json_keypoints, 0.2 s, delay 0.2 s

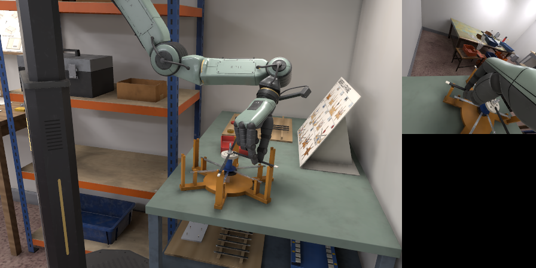R 350 -489 121, -3 -19 -98, -98 -16 7, 0, tips 20 46 148, 22 66 150, 8 54 76, -14 51 67. Base. Camera -207 -1142 470, 47 82 -32, 87 -49 3
{"arm": {"points": [354.3, -466.0, 238.5, 360.0, -486.9, 120.1, 340.3, -490.2, 121.4], "thumb": [19.7, 46.2, 148.0], "index": [21.9, 66.5, 149.5], "middle": [8.0, 53.9, 75.6], "ring": [-14.3, 51.4, 67.1]}, "base": [0.0, 0.0, 0.000]}

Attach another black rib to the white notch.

{"arm": {"points": [357.2, -465.0, 238.2, 362.9, -485.9, 119.8, 343.3, -489.2, 121.1], "thumb": [21.2, 57.3, 144.2], "index": [23.6, 55.8, 145.6], "middle": [8.0, 53.8, 76.2], "ring": [-13.8, 51.0, 67.3]}, "base": [0.3, 0.0, 0.000]}
